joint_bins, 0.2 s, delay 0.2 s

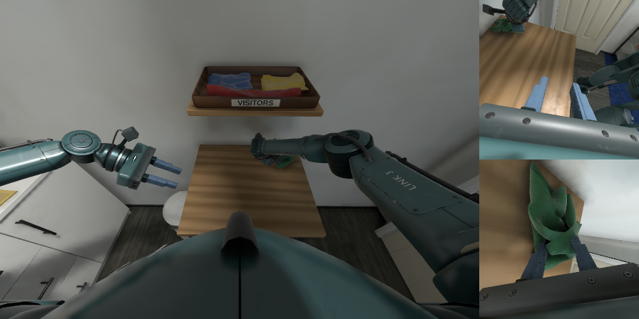R joints 74 4 -120 47 -129 74 31, 626 -195 45, 42 -60 -69, 39 -56 73, 43. L joints 75 77 -93 115 135 -49 -77, 374 185 226, 1 -82 -57, -100 -1 1, 39. Torso joints 431. Base. Head 0 48. Camera 108 0 597, 67 0 -74, 0 -100 0

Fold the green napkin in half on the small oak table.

128 135 141 124 147 120 105 85 128 128 128 128 128 128 128 90 128 128 128 128 128 128
